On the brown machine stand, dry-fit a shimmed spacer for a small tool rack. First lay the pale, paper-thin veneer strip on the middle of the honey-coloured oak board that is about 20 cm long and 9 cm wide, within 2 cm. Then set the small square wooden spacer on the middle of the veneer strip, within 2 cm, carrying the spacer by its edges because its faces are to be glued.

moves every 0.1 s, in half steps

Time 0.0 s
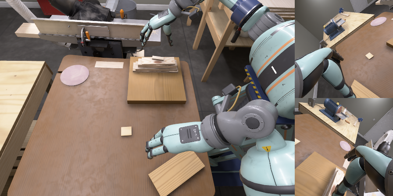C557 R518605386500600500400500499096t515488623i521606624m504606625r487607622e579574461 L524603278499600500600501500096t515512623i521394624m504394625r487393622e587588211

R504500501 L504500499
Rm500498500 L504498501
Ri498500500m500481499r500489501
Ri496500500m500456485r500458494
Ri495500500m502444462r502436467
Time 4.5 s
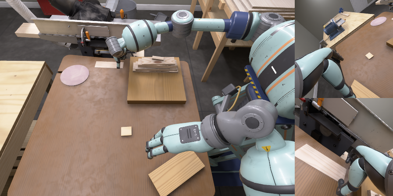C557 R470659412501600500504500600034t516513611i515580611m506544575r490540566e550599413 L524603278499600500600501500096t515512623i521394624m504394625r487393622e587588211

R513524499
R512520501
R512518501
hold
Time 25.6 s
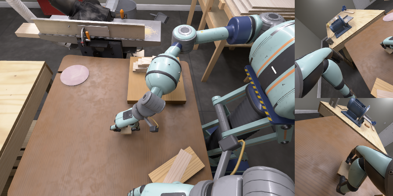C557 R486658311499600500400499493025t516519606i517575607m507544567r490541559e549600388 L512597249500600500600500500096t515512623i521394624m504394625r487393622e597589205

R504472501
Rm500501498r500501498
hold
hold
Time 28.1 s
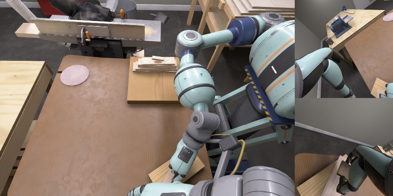C557 R537650271500600500444500417025t516519606i517575607m507545564r490542556e551597375 L512597249500600500600500500096t515512623i521394624m504394625r487393622e597589205

R504520501
R504526501
R504526501500498500500
R504524501
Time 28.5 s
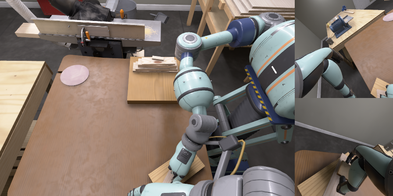C557 R537654271500600500444500417025t516519606i517575607m507545564r490542556e551600374 L512597249500600500600500500096t515512623i521394624m504394625r487393622e597589205

R502520500
R504518501e504532501
R504512501e504536499
R504506501e504532499
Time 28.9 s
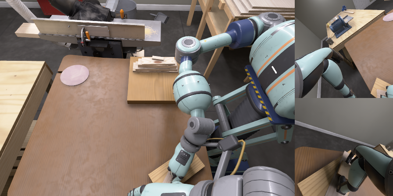C557 R537659271500600500444500417025t516519606i517575607m507545564r490542556e552605375 L512597249500600500600500500096t515512623i521394624m504394625r487393622e597589205

Rt500505499i500495499m500500499r500501500e504526501
R504498501t500502500i500498500m500500499r500501500
R504496501t500499500i500501500m500500501r500499500
R504494501t499499500m500500501r500499500
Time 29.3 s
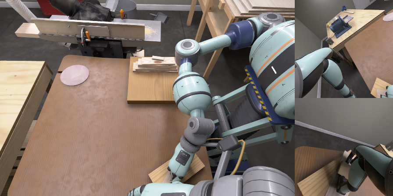C557 R537659271500600500444500417026t516519607i516575607m507545563r490543556e552607375 L512597249500600500600500500096t515512623i521394624m504394625r487393622e597589205

R504492501i500501500
Rt500499500i500501500
Rt500496502i500503501
Rt499493506i499506506m500499503r500499503
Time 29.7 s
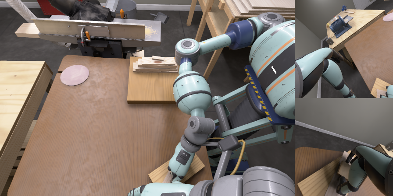C557 R537658271500600500444500417028t516518607i516577607m507545564r490542556e552607375 L512597249500600500600500500096t515512623i521394624m504394625r487393622e597589205

Rt499495505i499505505m500499506r500499505
Ri499502503m500499507r500499505
R504492501t499499501m500500506r500499506
R502476500t499498501m500500504r500499505
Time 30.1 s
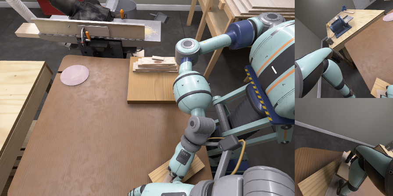C557 R537657271500600500444500417035t515512612i515582612m507544571r490541562e552606375 L513597249500600500600500500096t515512623i521394624m504394625r487393622e597589205

R504450501t501499500m500500503r500500504
R509428506
R518416517r500500501
R529414532e489438528
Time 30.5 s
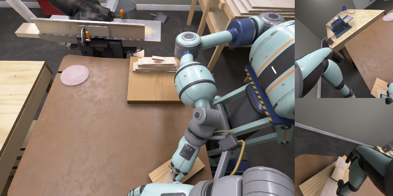C557 R538644273499600500444500417036t515511612i515582612m507544574r490540565e551598376 L512597249500600500600500500096t515512623i521394624m504394625r487393622e597589205

R537422542e491436537
R539434549e494432548
R536448544e498444543
R531466534e500468535
